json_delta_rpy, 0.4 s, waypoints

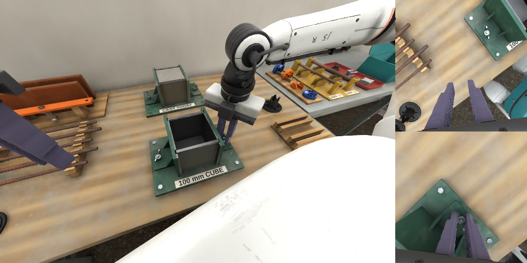R 319 -241 835, 0 0 -100, -89 -45 0, 15. L 347 112 984, 0 0 -100, -67 -74 0, 28. Base. Head -30 50. Camera 137 -39 1177, 56 -32 -77, -50 -87 0

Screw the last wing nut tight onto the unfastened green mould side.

{"right": {"position": {"x": 0.1, "y": 0.1, "z": 0.1}, "rotation": {"roll": 0.0, "pitch": 0.0, "yaw": -1.2}, "grip": 0.22}}
